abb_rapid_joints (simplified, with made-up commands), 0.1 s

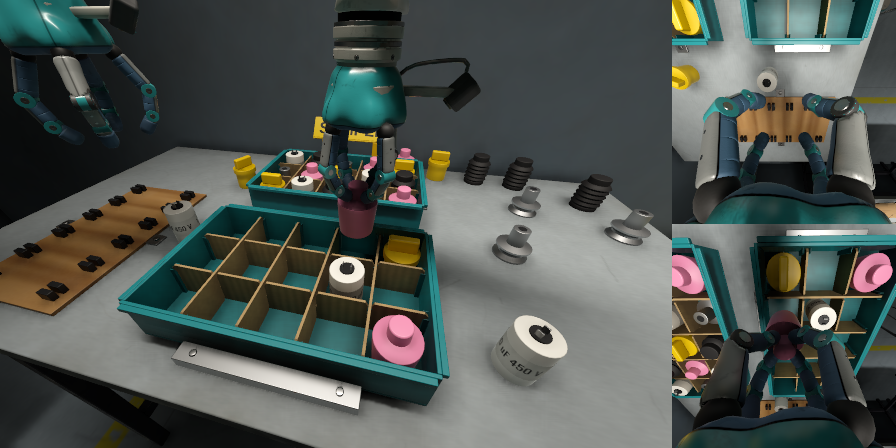R joints 85 10 -75 74 84 -87 -56, 424 61 140, 0 0 -100, -72 70 0, 18, tips 0 -15 122, 16 0 122, 0 17 122, -16 0 122. L joints 69 85 -68 118 -85 82 -85, 391 362 198, 0 0 -100, -69 -72 -1, 56, tips 0 35 123, 35 0 123, 0 -35 123, -34 0 123. Torso joints 525. Base. Head 14 37. Camera 161 22 283, 78 20 -60, 25 -97 0
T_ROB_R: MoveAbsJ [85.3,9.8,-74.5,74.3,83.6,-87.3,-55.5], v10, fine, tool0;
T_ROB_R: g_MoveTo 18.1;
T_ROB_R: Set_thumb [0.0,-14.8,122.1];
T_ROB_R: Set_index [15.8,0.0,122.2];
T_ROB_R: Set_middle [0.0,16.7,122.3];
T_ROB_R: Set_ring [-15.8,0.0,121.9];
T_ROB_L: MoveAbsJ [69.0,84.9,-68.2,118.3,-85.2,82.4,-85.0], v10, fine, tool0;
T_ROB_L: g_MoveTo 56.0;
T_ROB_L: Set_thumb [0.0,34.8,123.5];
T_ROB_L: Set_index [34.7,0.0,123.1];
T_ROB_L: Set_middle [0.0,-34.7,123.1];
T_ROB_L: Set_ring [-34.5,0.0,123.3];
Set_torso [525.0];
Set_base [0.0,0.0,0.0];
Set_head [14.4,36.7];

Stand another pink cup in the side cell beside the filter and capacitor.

T_ROB_R: MoveAbsJ [84.9,9.7,-75.2,74.2,83.5,-86.5,-55.6], v30, fine, tool0;
T_ROB_R: g_MoveTo 3.6;
T_ROB_R: Set_thumb [0.0,-2.9,116.1];
T_ROB_R: Set_index [-2.7,0.0,112.4];
T_ROB_R: Set_middle [0.0,-1.8,112.6];
T_ROB_R: Set_ring [1.9,0.0,112.3];
T_ROB_L: g_MoveTo 55.8;
T_ROB_L: Set_thumb [0.0,34.2,122.9];
T_ROB_L: Set_index [34.9,0.0,122.6];
T_ROB_L: Set_middle [0.0,-34.8,123.0];
T_ROB_L: Set_ring [-34.7,0.0,122.8];
